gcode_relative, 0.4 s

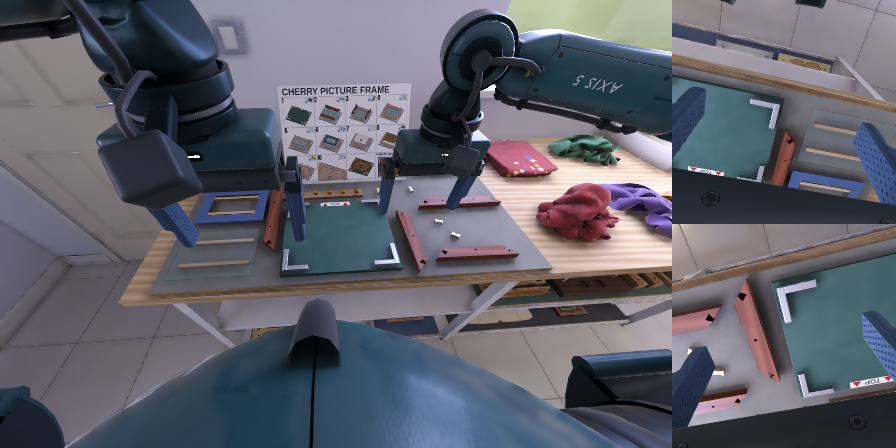R 380 -168 1061, 0 0 -100, 0 100 0, 110. L 273 83 1133, 0 0 -100, 0 100 0, 110. Base. Head -4 48. Camera 105 -8 1321, 67 -4 -74, -7 -100 0

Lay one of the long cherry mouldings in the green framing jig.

M100 (base) 62.5 46.6 0.0
